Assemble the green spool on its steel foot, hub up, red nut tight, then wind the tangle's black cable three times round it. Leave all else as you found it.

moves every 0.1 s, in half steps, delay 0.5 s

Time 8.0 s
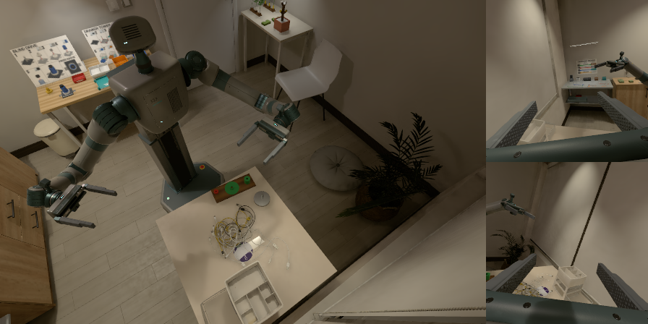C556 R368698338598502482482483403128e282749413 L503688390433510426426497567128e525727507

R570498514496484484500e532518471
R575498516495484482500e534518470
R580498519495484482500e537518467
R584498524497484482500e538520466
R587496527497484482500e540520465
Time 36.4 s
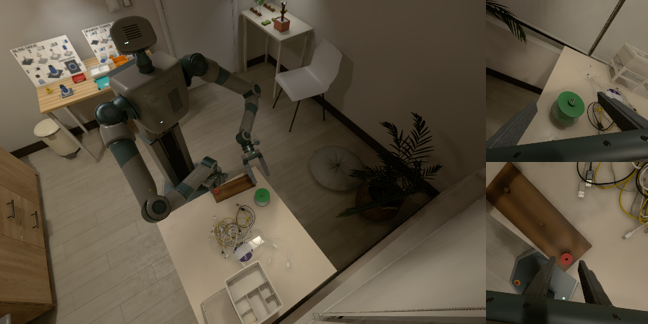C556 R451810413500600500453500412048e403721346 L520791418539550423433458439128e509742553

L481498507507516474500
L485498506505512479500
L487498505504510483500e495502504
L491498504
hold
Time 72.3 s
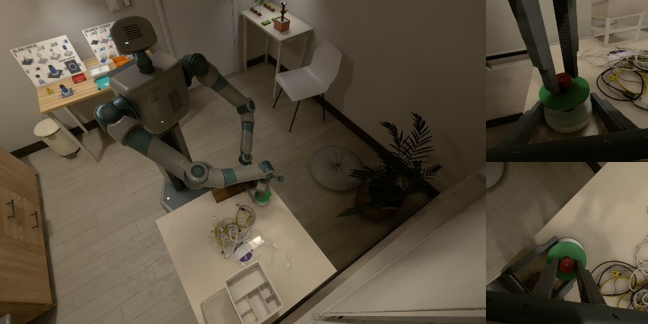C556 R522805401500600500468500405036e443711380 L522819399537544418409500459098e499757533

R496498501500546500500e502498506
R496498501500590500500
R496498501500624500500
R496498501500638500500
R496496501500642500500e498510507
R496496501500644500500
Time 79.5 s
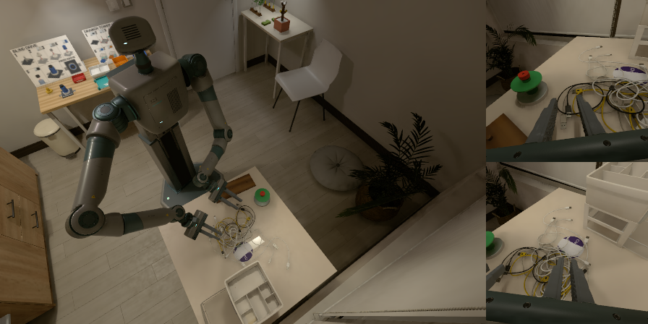C556 R462791335570569482465510407014e353689324 L488808386577553465459500409040e464771490

hold
hold
hold
hold
hold
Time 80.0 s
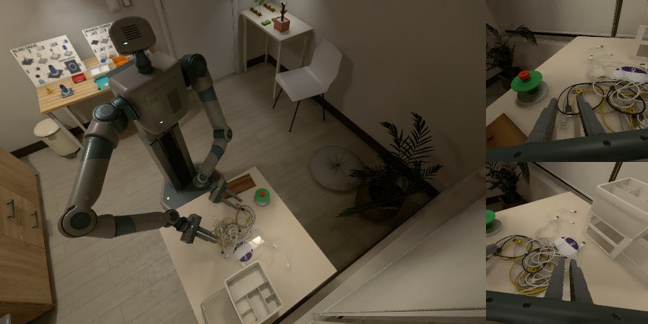C556 R460791333572567481475500403011e351690324 L488808386578553466459500409040e463771490

R501496504 L501498504
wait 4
L515516499500506500485
L526534494500510500481
L531546492
L527546492498508501500
L519540495
R499498503 L514534497
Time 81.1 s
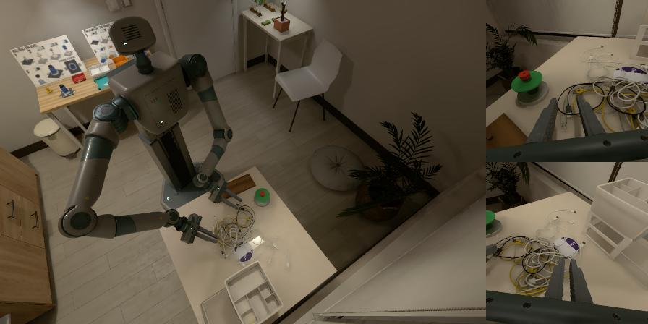C556 R460791333572567481475500403011e351690324 L488808386578553466459500409040e464771490

L507522497
hold
hold
L501498502500500500479
hold
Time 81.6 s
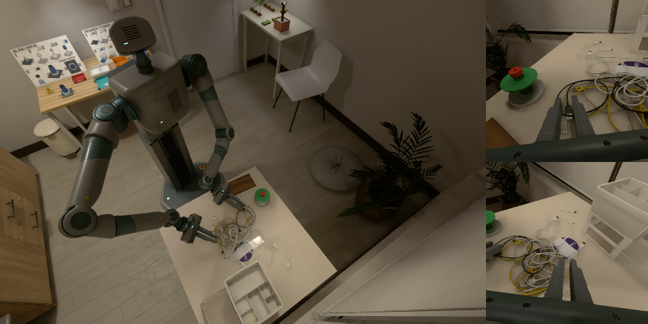C556 R460791333572567481475500403011e351690324 L494817384576553461455500411021e466771491

hold
hold
L499498503
hold
hold
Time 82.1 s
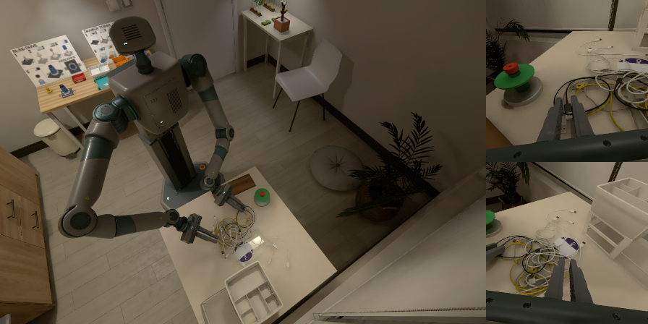C556 R460791333572567481475500403011e351690324 L494819384576553461454500411014e466771491

R522512507500500500503 L506490500499500496500
R544528509 L515482494497500493500
R569546512500498500495 L526478490492500486500
R582556514498498501493 L533480485490500480500
R587560516 L537478484486500475500
R586560517 L537474484486500473500
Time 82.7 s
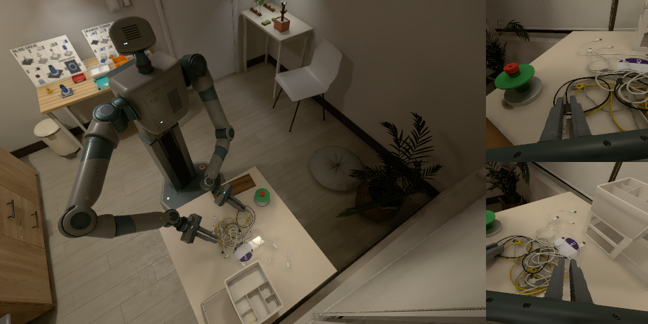C556 R460791333572567481475500403011e351690324 L494819384576553461454500411014e466771491

R573558513499500498500 L535466485484500470500
R559560509 L533458485483500468500
R541554506 L527458487485500472500
R525548503 L522464490487500477500
R511538502 L513478495492500484500
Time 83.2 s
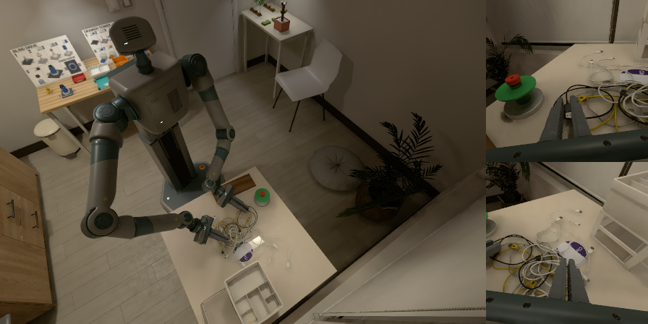C556 R477803335572567482476500403004e369700327 L501814380582539458455500411014e468769489

R505530502 L506488500
R501522502
R499518503
R499512503
hold
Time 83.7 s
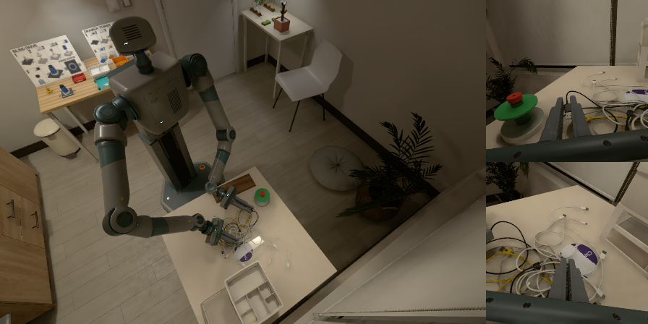C556 R485814336572567482476500403004e377710331 L507808377587519455455500411014e468768486

hold
hold
hold
hold
hold
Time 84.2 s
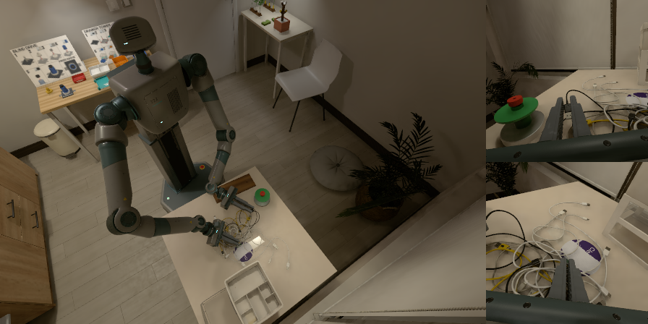C556 R485818336572567482476500403004e377714333 L507807377588517455455500411014e468768485

L499492503500502500500
L496470501503510503500
L489442500506520504500
L485414499507530506500
L480396499507536506500e590476562
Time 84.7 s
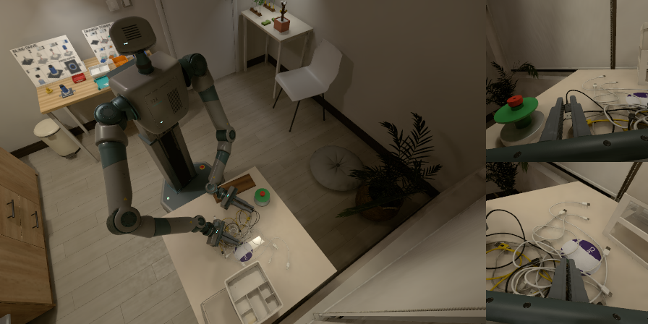C556 R485818336572567482476500403004e377714333 L507807377588517455455500411014e468768485

L478386500508540505500
L477382500508542505500
L477382500509542507500
L477382500509542507500
L475380501509542507500
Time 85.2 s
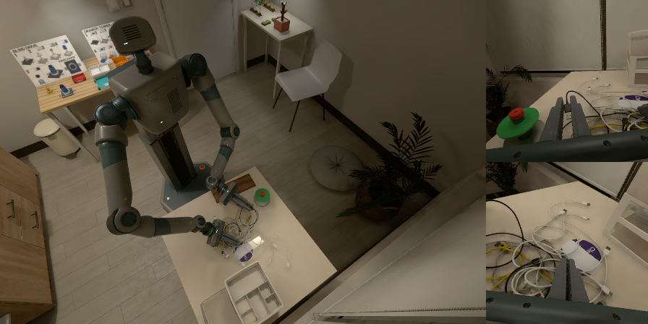C556 R485818336572567482476500403004e377714333 L505796377580522444442502418014e478767494

L475380501509542507500
L475380501508542505500
L475380503508540505500
L475380503508538505500
L476378505508534505500
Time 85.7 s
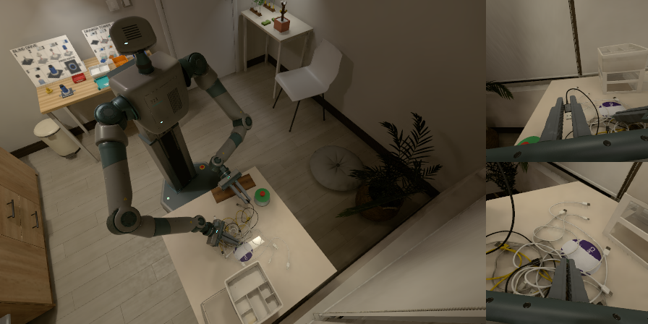C556 R485818336572567482476500403004e377714333 L500772377559530425421503439014e498757503

L476376505507532506500
L476374505507528506500
L476374505506526504500
L479374506506522504500
L481372507503520503500
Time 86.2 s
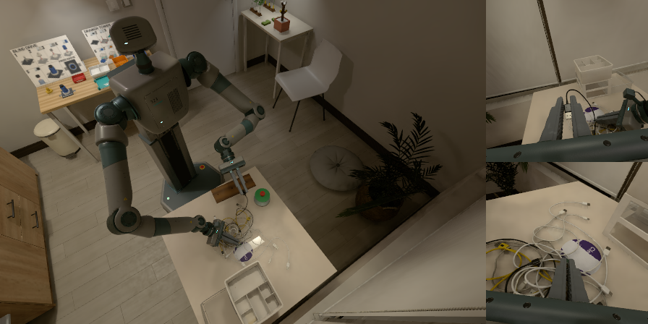C556 R485818336572567482476500403004e377714333 L495747377535537414407503463014e516739504

L481370507503518503500
L481370507501514502500
L483368506501512502500
L483368506
L485366506500506500500e520404473
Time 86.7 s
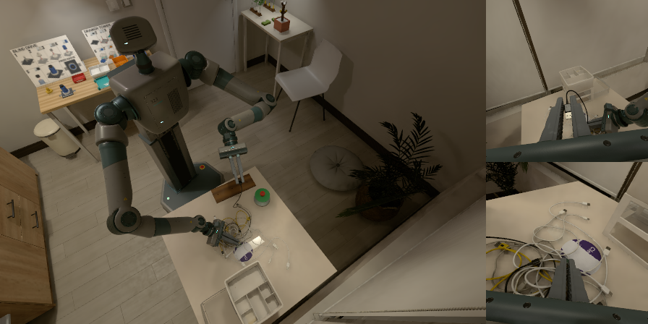C556 R485818336572567482476500403004e377714333 L491722378519542411402501480014e529718501

L485366506498504501500e513408472
L486366508e508410471
L486366508497502499500e505404473
L486366508497502499500
L486366508
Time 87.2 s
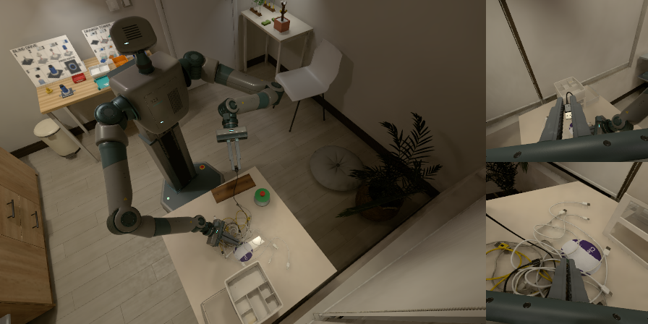C556 R485818336572567482476500403004e377714333 L487695379511542410401500488014e535696496

L488366507498502501500
L486366508498502501500
L486366508496502500500
L486366508496502500500e485416484
L486366508
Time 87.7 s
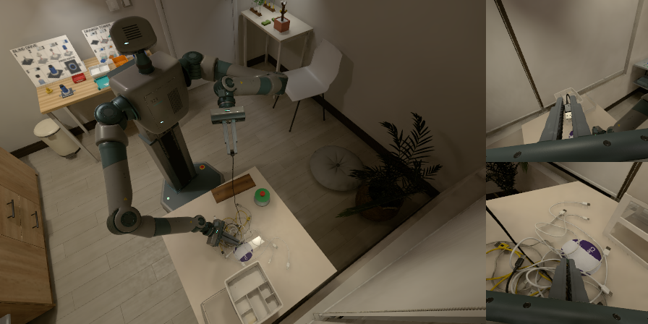C556 R485818336572567482476500403004e377714333 L485668379510541409401500489014e537675490

L486366508497502499500
L486366508497502499500
L486366508496502500500
L486366508
L486366508
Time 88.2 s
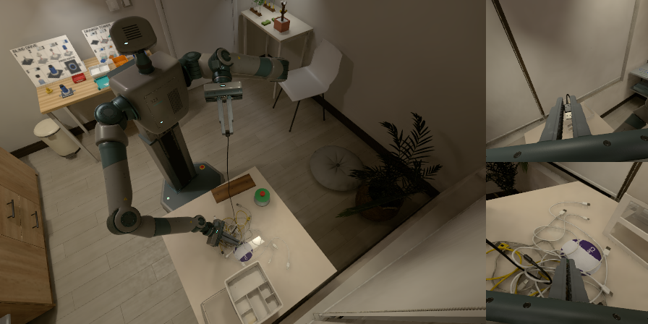C556 R485818336572567482476500403004e377714333 L483643380509540409400500490014e535659488

L486366508497502499500
L486366508
L486366508496502500500
L488364509
R498500501500500500497 L486362509494502500500
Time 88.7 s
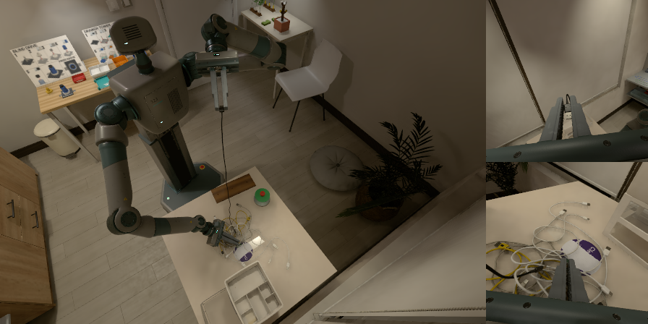C556 R485818336572567482476500403004e377714333 L480613381507538408400500492014e528637485

R500500500500500500503 L487364511
R501498502 L486368509496502500500
L488382509
R499496503498500501497 L490404506
L493438505497500499500
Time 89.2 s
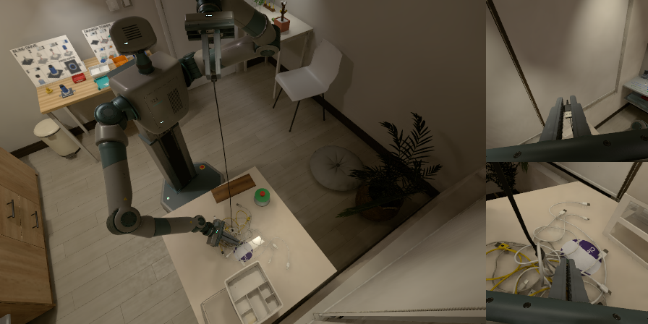C556 R485819336572567482476500403000e377714333 L478586382506538408400500493014e519619484

R501498502500500500507
R501498502
hold
hold
hold
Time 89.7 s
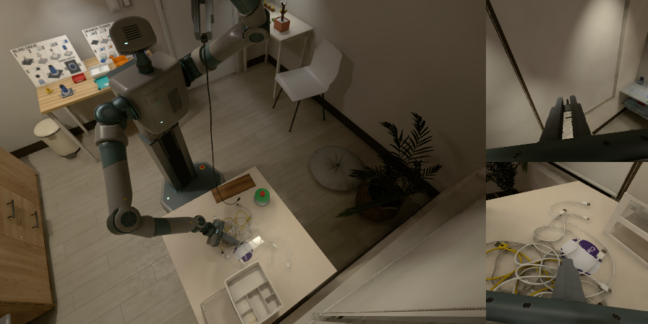C556 R485818336572567482476500403000e377714333 L475564383505536407400500495014e508606482

L498498505
hold
hold
hold
hold
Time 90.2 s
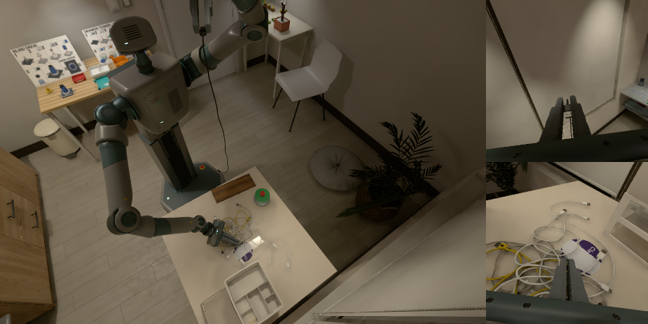C556 R486819336572567482476500403004e377714333 L475562383505536407400500495014e508605482

L498498507
hold
hold
hold
hold
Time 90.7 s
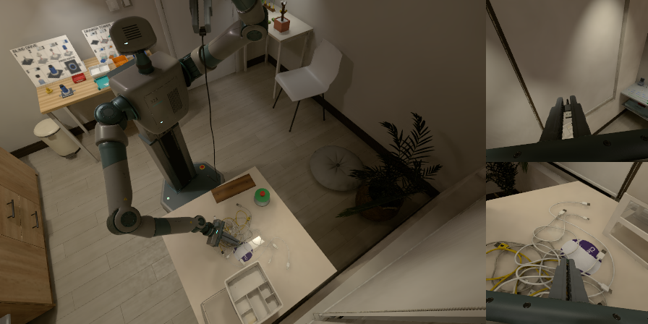C556 R486818336572567482476500403004e377714333 L475562383505536407400500495014e508605482

hold
hold
hold
hold
hold
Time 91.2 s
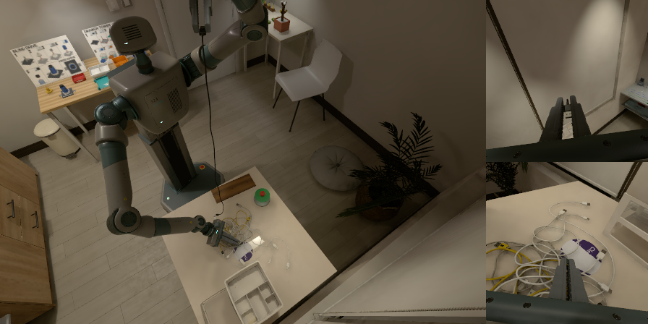C556 R485818336572567482476500403004e377714333 L475562383505536407400500495014e508605482

hold
hold
hold
hold
hold
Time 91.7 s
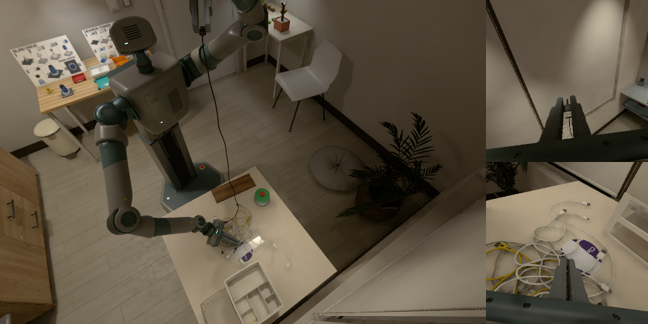C556 R486818336572567482476500403004e377714333 L475562383505536407400500495014e508605482

hold
hold
hold
hold
hold
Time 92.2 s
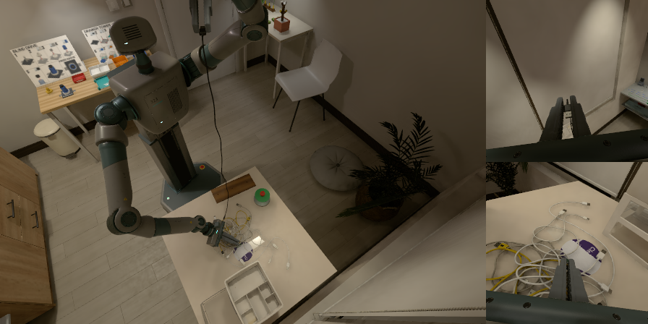C556 R486819336572567482476500403004e377714333 L475562383505536407400500495014e508605482

hold
hold
hold
hold
hold
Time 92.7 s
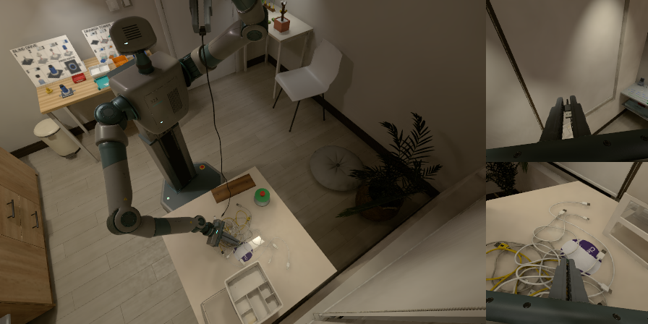C556 R486818336572567482476500403004e377714333 L475562383505536407400500495014e508605482

hold
hold
hold
hold
hold
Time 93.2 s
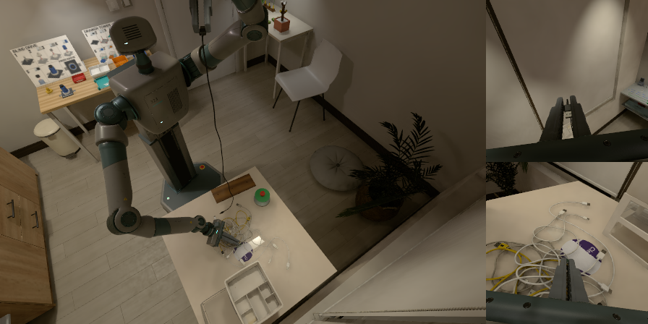C556 R486818336572567482476500403004e377714333 L475562383505536407400500495014e508605482

hold
hold
hold
hold
hold
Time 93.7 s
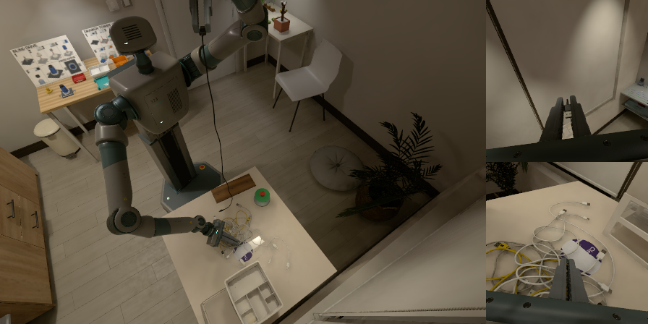C556 R486818336572567482476500403004e377714333 L475562383505536407400500495014e508605482

hold
hold
hold
hold
hold
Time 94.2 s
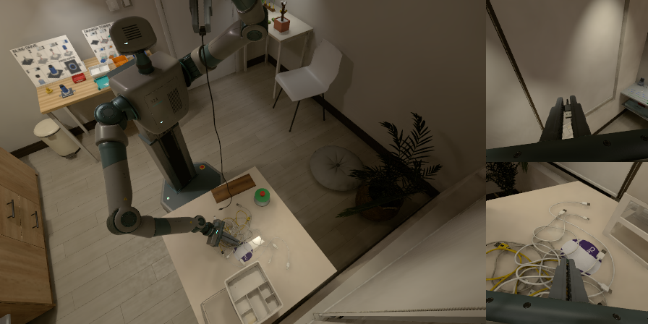C556 R486819336572567482476500403004e377714333 L475562383505536407400500495014e508605482

hold
hold
hold
hold
hold
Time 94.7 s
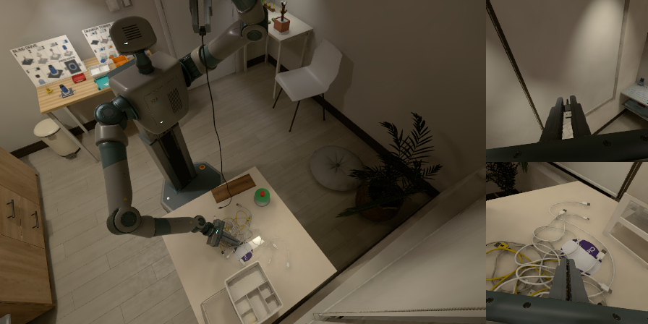C556 R486818336572567482476500403004e377714333 L475562383505536407400500495014e508605482

hold
hold
hold
R493474505
R485448506
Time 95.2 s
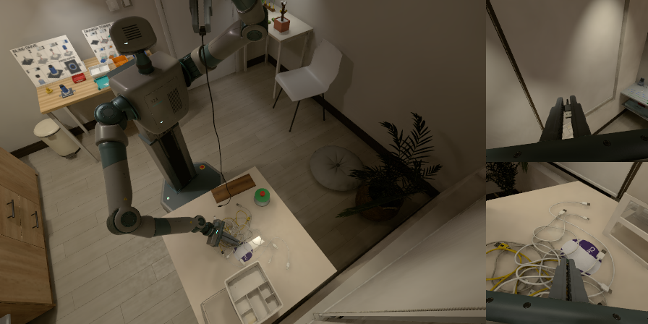C556 R485819336572567482476500403004e377714333 L475562383505536407400500495014e508605482

R471416509
R457396512
R436380518
R419372524500498500511e423402465 L503498507
R412380538500490496500e404414473 L529502519500494500500
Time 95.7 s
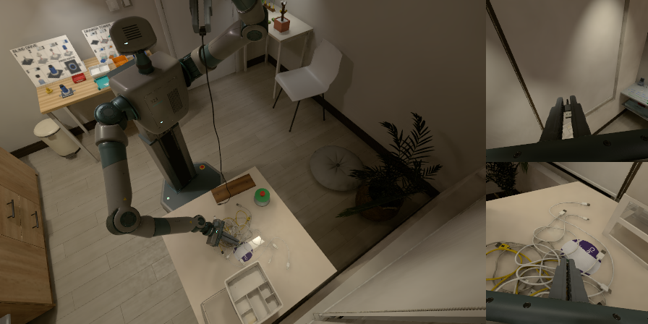C556 R485817336572567482476500403004e377713333 L475562383505536407400500495014e508605482

R416398549501478491513 L560506535500486500500
R439436558499468485500 L599512552500478500500
R465474560500462483514 L626516565501474502500
R483504562499458481500 L642518574501470502500
R492520557499458481508 L649518576501468502500
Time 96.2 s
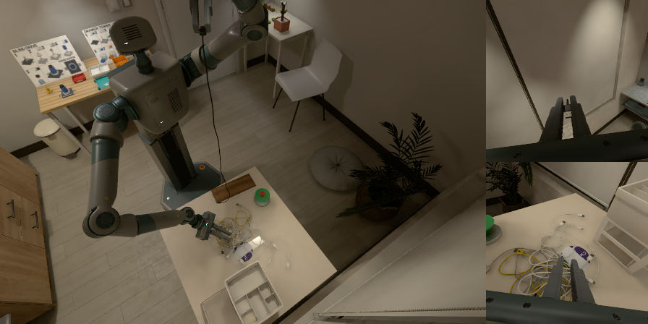C556 R472792339573566483477500403015e363693325 L476562383506536407400500494014e508605483

R491522549500462483500 L647518577500468500500
R491518538499470487500 L643518578502468499500
R492510524499480492500 L644516580502468499500
L644518580500468500500
L646522579500468500500
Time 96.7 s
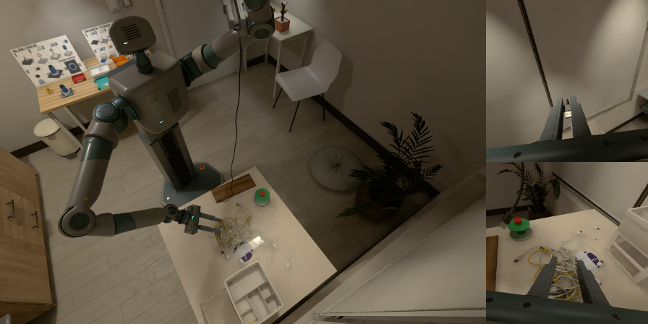C556 R464786351582557502502501400050e346696325 L501566395522536409403500476014e517610495

L646532579500468500500
L636556575502470499500
L617582566503472501500
L588614552503478501500
L559638535503486503500
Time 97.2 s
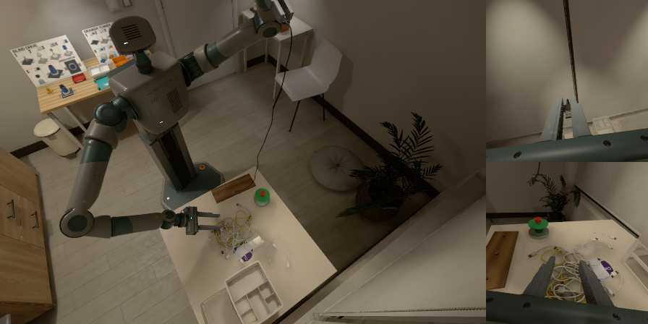C556 R463789356584553514516500401050e340703328 L528569409540536416410500457014e523615505

L531656520505492502500
L512664510506498504500
L502668506507500506500e527598554
L497668503507500506500
L495668504507500506500
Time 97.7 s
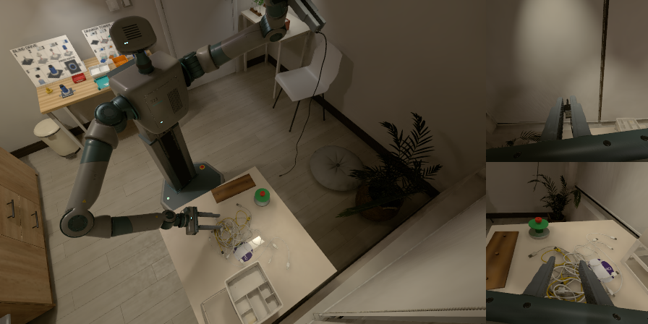C556 R463789356584553514516500401050e340704328 L553585421555537425420500441014e530626518

L495668504506502504500
L497670503506502504500
L497670503506502504500
L497670503506500504500
L495668504506500504500
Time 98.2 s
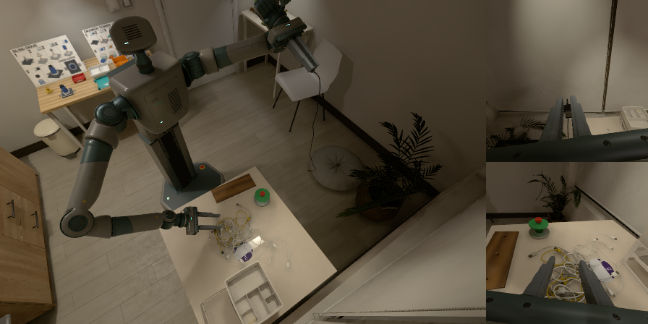C556 R463789356584553514516500401050e340704328 L556619423556541428421500439014e538647529

L497668503506500504500
L497668503504500505500
L497668503504500505500
L497668503504500505500
L494666502506502504500
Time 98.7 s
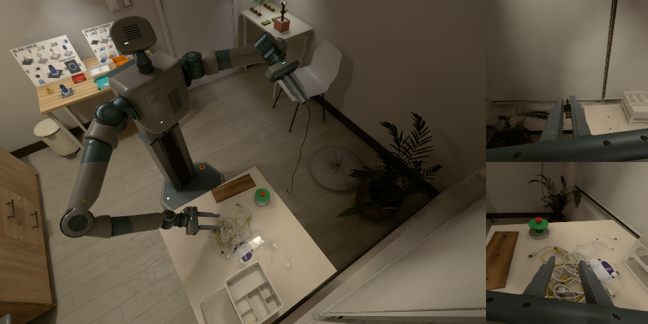C556 R463789356584553514516500401050e340704328 L556658423555546430421501439014e539669541

L497660503506502504500
L495638504
L497606503503500503500
L494564502
L496530501
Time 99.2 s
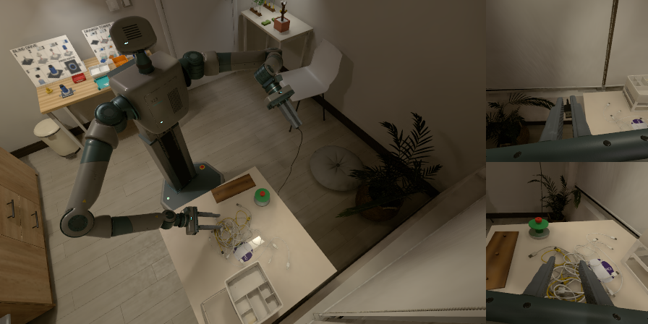C556 R463789356584553514516500401050e340704328 L556693423553550431421500439014e536685549

hold
hold
hold
hold
hold
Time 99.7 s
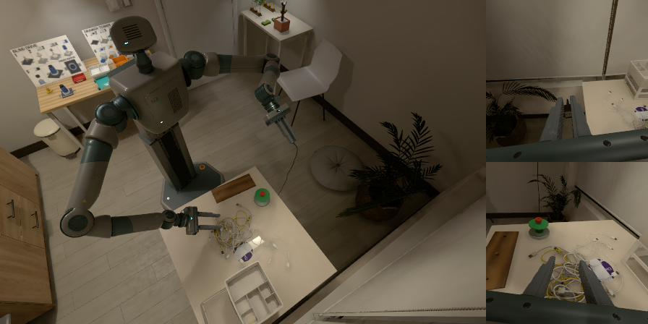C556 R463789356584553514516500401050e340704328 L556714424552552432421500439014e534694552

R498500501 L498498501
L497498499
hold
R498498501
hold
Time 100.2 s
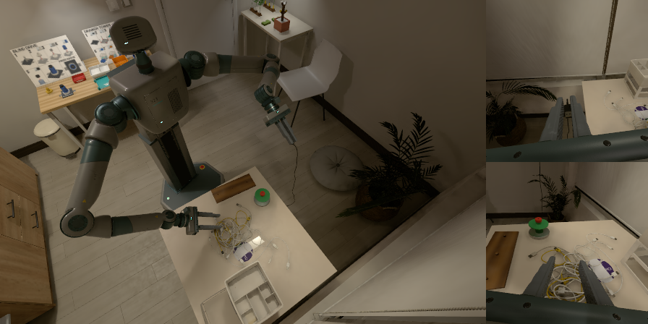C556 R463789356584553514516500401050e340704328 L555714424552552432421500439014e534694552

hold
hold
hold
R498498501
hold
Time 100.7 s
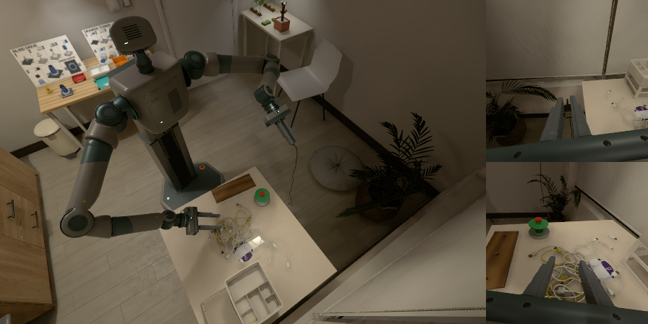C556 R463789356584553514516500401050e340704328 L555714423552552432421500439014e534695551

hold
hold
hold
hold
hold
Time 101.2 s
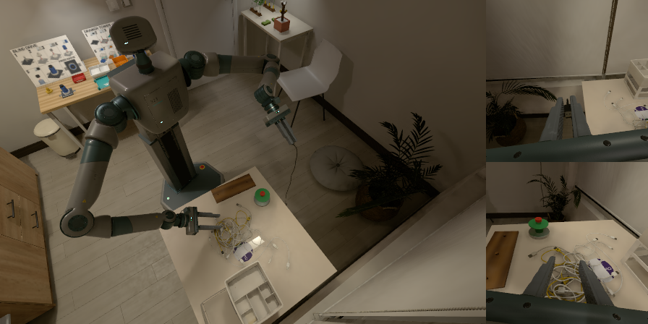C556 R463789356584553514516500401050e339704328 L555714423552552432421500439014e534695551

hold
hold
hold
hold
hold
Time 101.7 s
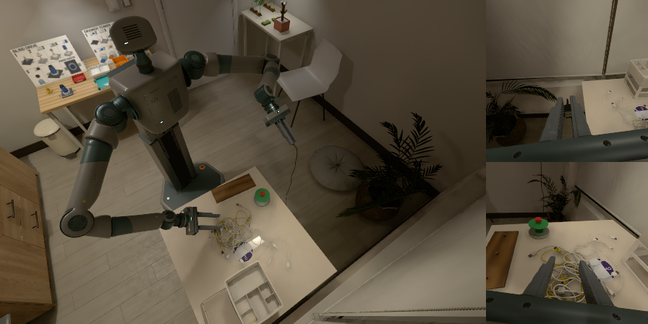C556 R463789356584553514516500401050e339704328 L555714423552552432421500439014e534695551

hold
hold
hold
hold
hold
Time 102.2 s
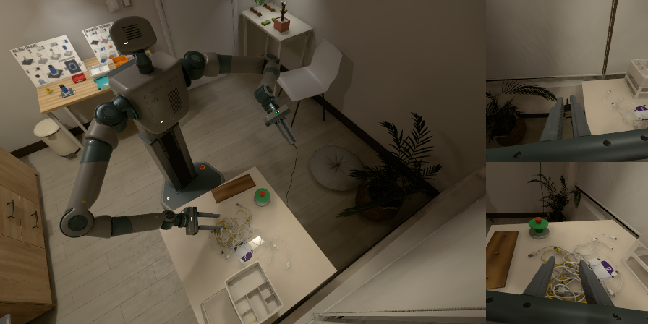C556 R463789356584553514516500401050e339704328 L555714423552552432421500439014e534695551

hold
hold
hold
hold
hold
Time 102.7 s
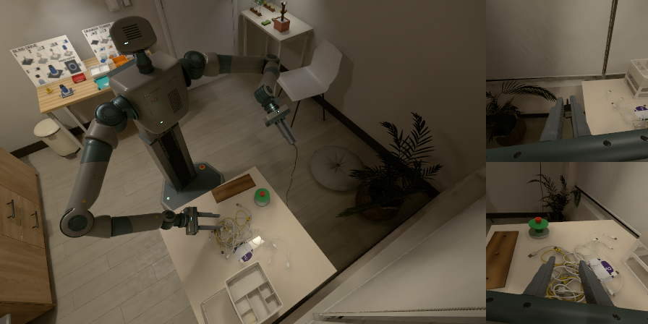C556 R463789356584553514516500401050e339704328 L555714423552552432421500439014e534695551

hold
hold
hold
hold
hold
